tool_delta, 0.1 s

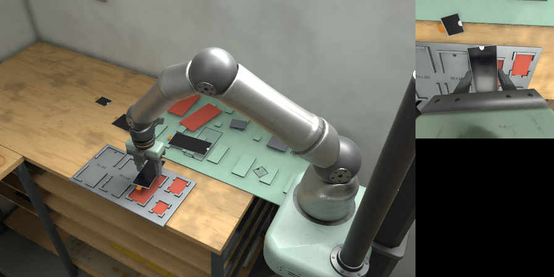R -202 937 853, 0 100 0, 93 0 -37, 59. Base. Camera 990, -1 69 73, 100 1 0

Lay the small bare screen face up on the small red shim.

R470509504499500514496 B500500500
